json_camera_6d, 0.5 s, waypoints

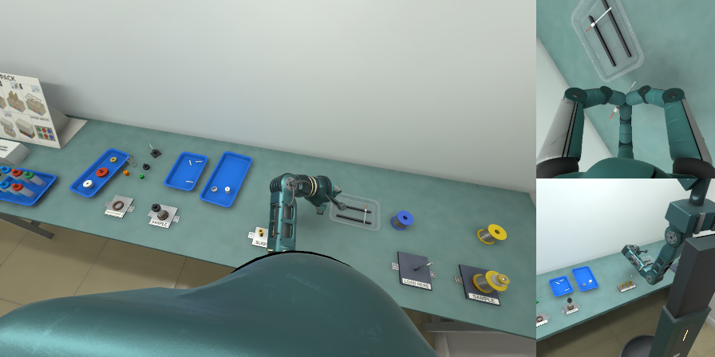R 201 76 807, 41 36 84, -88 41 25, 1, tips 0 -9 136, 7 4 137, -8 4 137. Base. Camera 816, 0 -55 -84
{"arm": {"position": [0.201, 0.076, 0.807], "rotation": [0.252, 0.840, -0.480, -0.878, 0.408, 0.252], "gripper": 0.001, "thumb": [0.000, -0.009, 0.136], "index": [0.007, 0.004, 0.137], "middle": [-0.008, 0.004, 0.137]}, "base": [0.000, 0.000, 0.000]}

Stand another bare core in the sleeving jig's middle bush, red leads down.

{"arm": {"position": [0.148, 0.081, 0.786], "rotation": [0.635, 0.522, -0.570, -0.511, 0.837, 0.197], "gripper": 0.000, "thumb": [0.000, -0.005, 0.134], "index": [0.003, 0.001, 0.133], "middle": [-0.003, 0.001, 0.133]}, "base": [0.000, 0.000, 0.000]}
